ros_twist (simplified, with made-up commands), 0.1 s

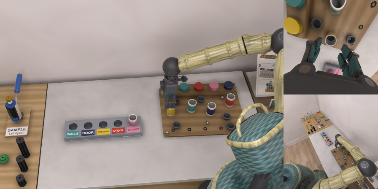R 710 -195 120, 1 1 -100, -86 51 0, 60. Base. Camera -207 633 1551, 54 -39 -75, -59 -81 0

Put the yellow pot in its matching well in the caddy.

twist: {linear: {x: -0.008, y: -0.037, z: -0.025}, angular: {x: 0.00, y: 0.00, z: 0.00}}
gripper: {position: 0.060}
cmd_vel: {linear: {x: 0.000, y: 0.000}, angular: {z: 0.00}}
